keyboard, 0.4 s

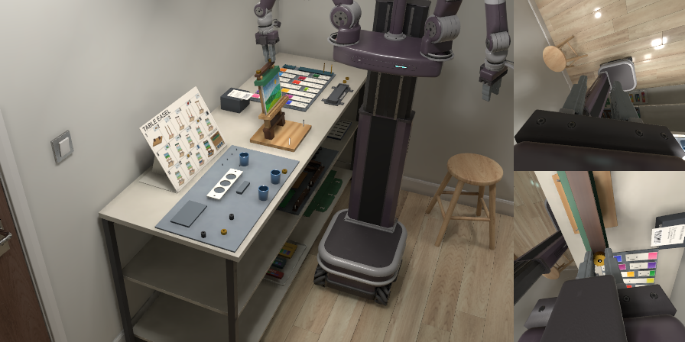R 62 967 2356, 15 99 -7, -88 17 44, 19. L 856 887 1832, 19 96 20, -77 27 -58, 40. Base. Camera 2112, 0 56 83, 100 0 0

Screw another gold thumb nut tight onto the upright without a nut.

R> i7 e46 l3 x10
